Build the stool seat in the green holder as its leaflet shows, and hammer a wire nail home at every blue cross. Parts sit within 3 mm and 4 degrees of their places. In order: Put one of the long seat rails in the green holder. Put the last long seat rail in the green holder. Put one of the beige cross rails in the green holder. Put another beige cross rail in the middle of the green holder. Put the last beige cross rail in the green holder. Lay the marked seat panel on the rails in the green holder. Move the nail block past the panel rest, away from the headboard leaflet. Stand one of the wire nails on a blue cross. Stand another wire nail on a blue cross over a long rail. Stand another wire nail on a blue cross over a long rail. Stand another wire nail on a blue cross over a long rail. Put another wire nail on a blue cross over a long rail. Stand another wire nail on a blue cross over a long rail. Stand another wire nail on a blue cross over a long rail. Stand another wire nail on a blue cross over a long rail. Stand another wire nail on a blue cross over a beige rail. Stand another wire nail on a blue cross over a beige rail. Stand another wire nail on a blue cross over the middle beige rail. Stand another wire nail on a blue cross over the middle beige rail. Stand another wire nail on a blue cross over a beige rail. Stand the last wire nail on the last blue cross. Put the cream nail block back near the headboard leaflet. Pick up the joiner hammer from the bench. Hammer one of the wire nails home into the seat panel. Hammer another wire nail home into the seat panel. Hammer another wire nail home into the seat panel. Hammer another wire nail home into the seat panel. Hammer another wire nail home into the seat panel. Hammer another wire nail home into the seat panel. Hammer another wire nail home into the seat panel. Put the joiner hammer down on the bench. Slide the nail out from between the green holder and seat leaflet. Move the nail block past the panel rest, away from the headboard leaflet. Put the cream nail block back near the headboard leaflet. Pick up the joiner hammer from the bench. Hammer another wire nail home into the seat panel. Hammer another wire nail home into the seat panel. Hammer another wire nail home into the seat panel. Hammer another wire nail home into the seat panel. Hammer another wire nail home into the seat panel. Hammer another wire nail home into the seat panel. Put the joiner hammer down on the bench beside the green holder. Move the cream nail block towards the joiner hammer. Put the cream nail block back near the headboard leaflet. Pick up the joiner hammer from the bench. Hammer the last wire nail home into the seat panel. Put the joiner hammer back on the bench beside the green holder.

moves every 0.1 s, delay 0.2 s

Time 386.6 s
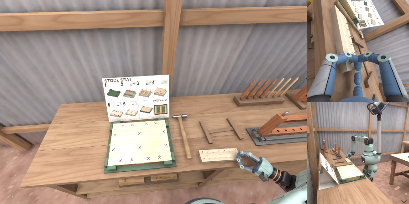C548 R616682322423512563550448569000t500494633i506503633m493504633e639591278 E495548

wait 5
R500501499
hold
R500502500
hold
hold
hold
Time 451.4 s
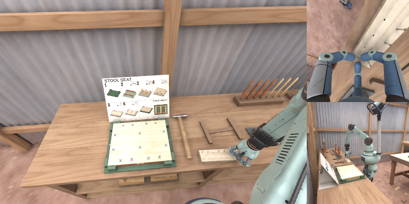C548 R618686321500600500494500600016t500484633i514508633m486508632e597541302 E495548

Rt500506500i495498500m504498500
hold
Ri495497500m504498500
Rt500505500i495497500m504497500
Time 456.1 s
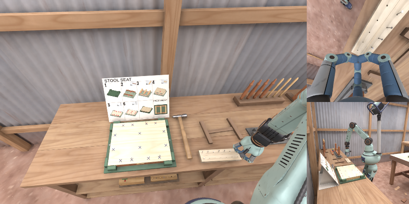C548 R617674321500600500493500600000t500494631i506503632m494503632e593534297 E495548

R464484517500473500500
R457496521500467500500
R456499520500467500500
R456500519500467501500
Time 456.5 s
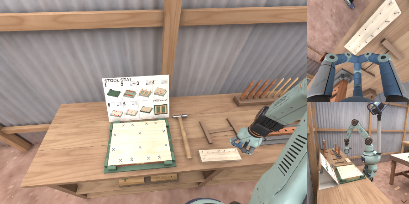C548 R606662326501600501465499594000t500494631i506503632m494503632e582523292 E495548

R456500519500467501500t500517484m523488476
R456500520500467501500
R457500520500467501500
R457501520500468501500
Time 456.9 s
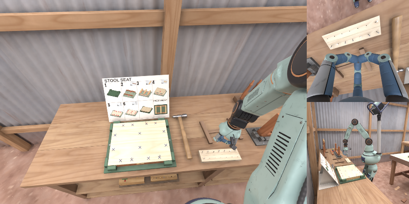C548 R587662334500600501423500564000t500494631i506504632m494503632e571522295 E495548

R457500520500468501500
R456500520500467500500
R457500519500467500500
R457500519500468501500
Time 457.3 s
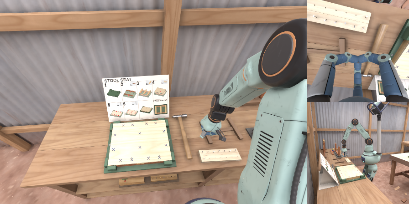C548 R567662343500600500402500520000t500494631i506504632m494503632e561523299 E495548

R456500520500468501500
R456500520501467501500
R457500519500467501500
R457500519500468501500
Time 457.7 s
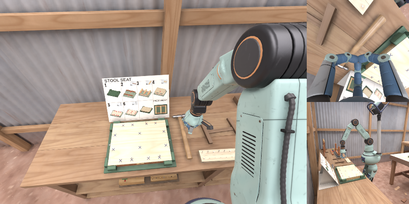C548 R548662351500600500405500470000t500494631i506504632m494503632e551526303 E495548

R456501520500468501500
R457500520500468501500
R457500520500467501500
R456500520501467501500
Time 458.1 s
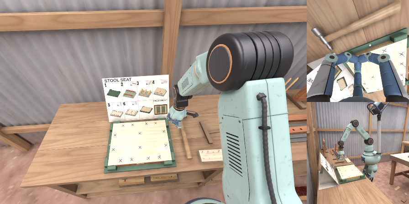C548 R531662358500600499426500432000t500494631i506504632m494503632e541530307 E495548

R456501520501468501500
R460506517500470501500
R466513515500474500500
R481522509500485500500
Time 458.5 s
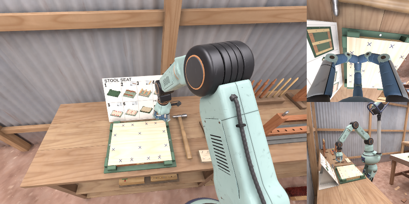C548 R509662368500600499473499404000t500494631i506504632m494503632e532536310 E495548

R494529503
R500527500501500501500
R501521500t500517483m523489477
R500512500
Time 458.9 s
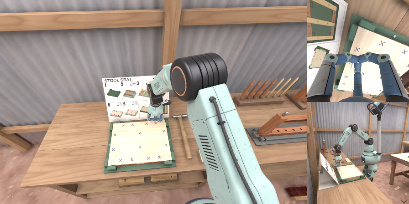C548 R502672371500600499492499400000t500494631i506504632m494503632e525546316 E495548

R500504500
hold
hold
hold
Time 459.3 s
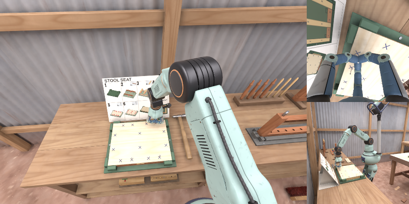C548 R502677371500600500492499400000t500494631i506504632m494503632e525549318 E495548

R500504500
R500508501
R500509501
R500507500
R500506500
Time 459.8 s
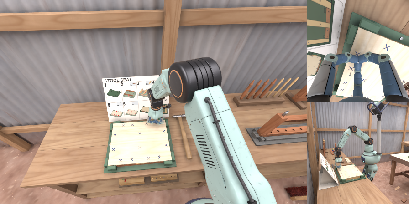C548 R502678371500600500492500400000t500494631i506504632m494503632e524550318 E495548

R501508500
R501510500
R500512500t500516486m523487476
hold
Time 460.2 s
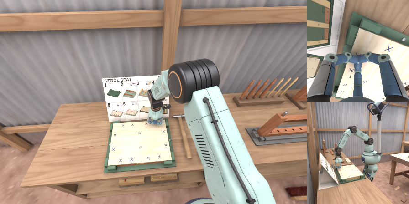C548 R502680372500600500492500400000t500494631i506504632m494503631e524551320 E495548

hold
hold
hold
hold
hold
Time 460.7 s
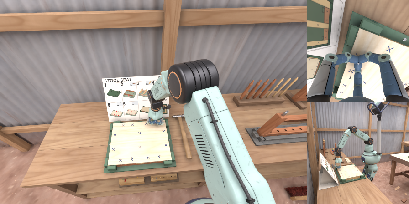C548 R502680372500600500492500400000t500494631i506504631m494503631e524552320 E495548

hold
R500511500
R500512500
R501512499
hold
R501513499
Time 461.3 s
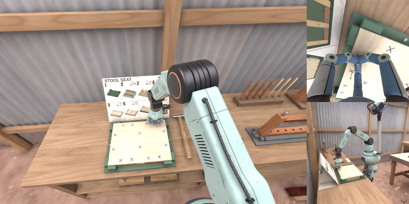C548 R502680372500600500492500400000t500494630i505503630m494504631e524552320 E495548

hold
Ri479487478
hold
hold
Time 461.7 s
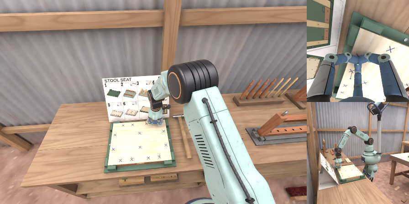C548 R501681372500600500492500400000t500494630i505504630m494504631e524552320 E495548

hold
R501514499
R501515499
hold
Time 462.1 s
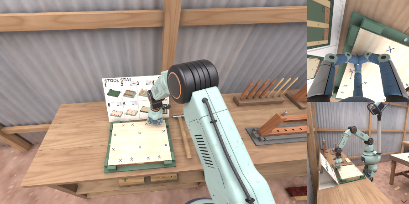C548 R501681372500600500492500400000t500494630i505504630m494504631e524552320 E495548

hold
R500515499
R500515499
hold
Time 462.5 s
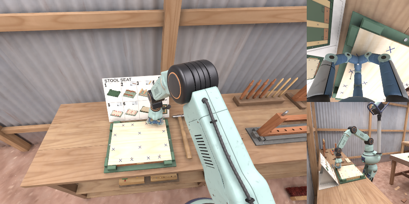C548 R501681372500600500492500400000t500495630i505503630m494503630e524552320 E495548

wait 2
R501516499
hold
R500516498
hold
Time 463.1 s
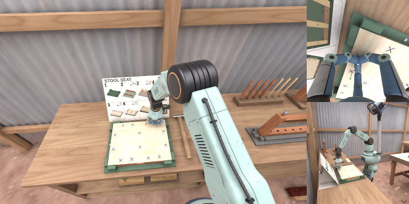C548 R501681372500600500492500400000t500495630i505503630m494504630e524552320 E495548

hold
hold
hold
hold
hold
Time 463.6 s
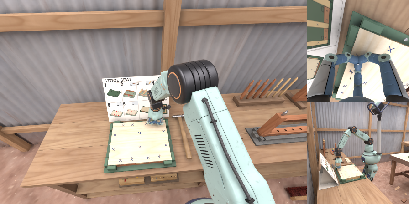C548 R501681372500600501492501400000t500494630i505503630m494503630e524552320 E495548

hold
R501517498
hold
hold
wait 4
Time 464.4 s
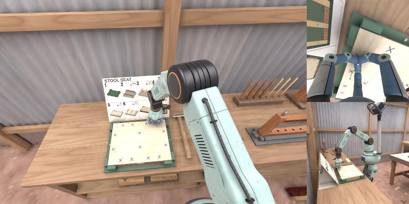C548 R501681372499600501492501400000t500494629i505503630m494503630e524552320 E495548

hold
hold
R501518498
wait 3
Rm522487478
hold
hold
Rt500515488
R501518498
hold
Rt500516489m522487479
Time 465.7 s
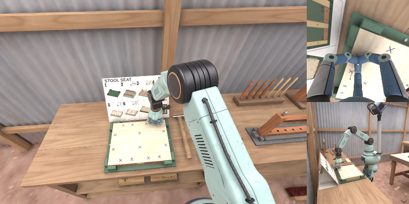C548 R501681372499600501492501400000t500494629i506503629m494503630e524552320 E495548

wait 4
R501519498
hold
Rt500516488
hold
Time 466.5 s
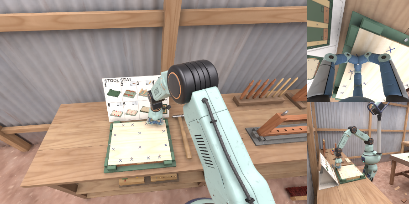C548 R502682372499600501492500400000t500494629i505503630m494503629e524553321 E495548

hold
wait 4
R500508499
R500506500
R500504500
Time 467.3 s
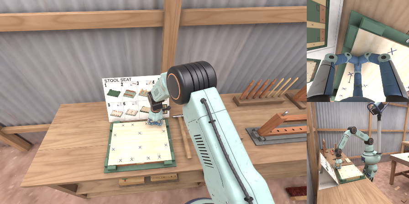C548 R502683372500600500492500400000t500495629i505503629m495503629e524554321 E495548

R500502500
R500502500
hold
hold
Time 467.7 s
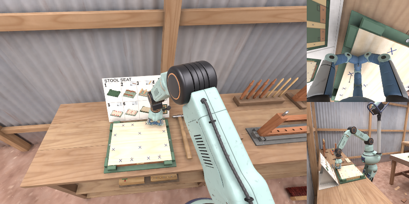C548 R502683371500600500492500400000t500495630i505503630m495503630e524553320 E495548

hold
hold
R500500500
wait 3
Rt500510493i486492488m515492488
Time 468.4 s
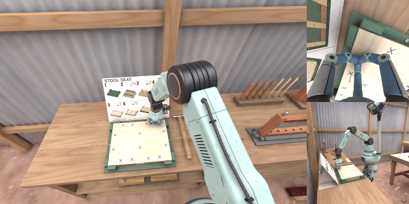C548 R502682371500600500492500400000t500495630i505503630m495503630e524553320 E495548

Rt500502499i497498498m503498498
Rt500498500i501501500m499501500
Rt500495500i503503500m497503500
Rt500491500i506505500m493506500
Rt500491501i508505501m492506501
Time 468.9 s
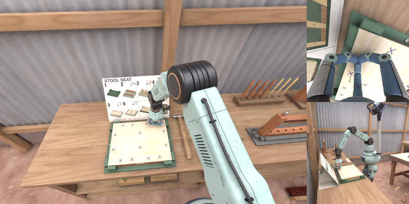C548 R502682371500600500492500400000t500493631i507504631m493503631e524553320 E495548

R500501500m493504502
Rt500495502i503502502m497502502
hold
Ri502501501m498501501
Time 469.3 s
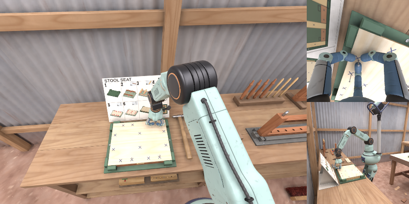C548 R502682371500600500492500400016t500485631i514508631m486509631e524553320 E495548

Rt500502500i499499499m501499499
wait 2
R500492499t500501500
R500480499
R500466500t500499502i501500502m499500502
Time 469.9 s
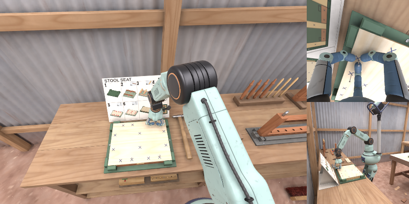C548 R502682371500600500492500400014t500485631i513508631m487508631e524553320 E495548

R502459499500501500500t500499501
R502472499t500499501
R501491499499501500500
R500501500
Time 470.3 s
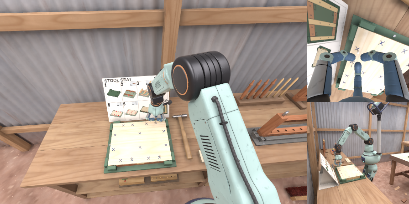C548 R502668371500600500491500400016t500485633i514508633m486508633e526544315 E495548

hold
hold
R503489499500502500500
R508480497500506500500
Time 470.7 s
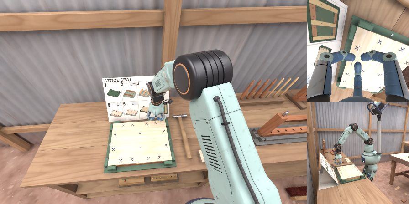C548 R502667371500600499491499400016t500484633i514508633m486508633e526543314 E495548

R522483491500515500500
R535492486500523500500
R544497482500529500500
R548500480500533500500
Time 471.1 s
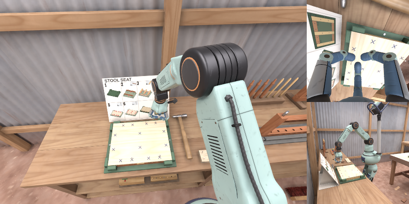C548 R509661368499600500475500403016t500484633i514508633m486508633e530538311 E495548

R549500480500534499500
R550500480499534499500
R549500481499533500500
R549500480500533499500
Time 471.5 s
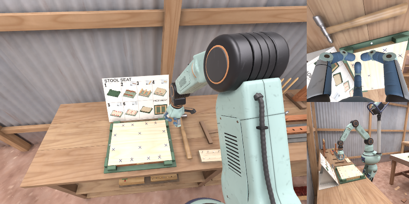C548 R530661360499600500431500427016t500484633i514508633m486508633e540531307 E495548

R550500480500534499500
R549500480499533499500
R550500480499534499500
R550500480500534499500
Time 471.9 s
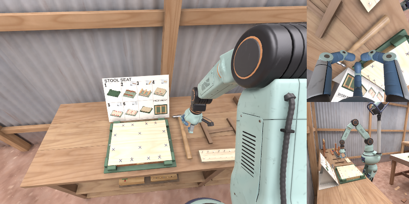C548 R552661352499600501405499470016t500484633i514508633m486508633e551526303 E495548

R549500480500533499500
R549500480499533499500
R550500480499534500500
R550500480500534499500
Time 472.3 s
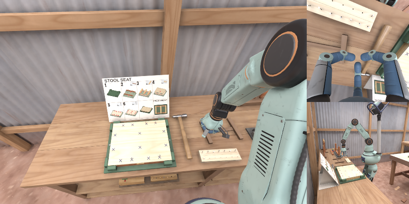C548 R574661343499600501402499521016t500484633i514508633m486508633e562524299 E495548

R549500480500533499500
R549500481499533499500
R549501481499533499500
R550501480499534499500
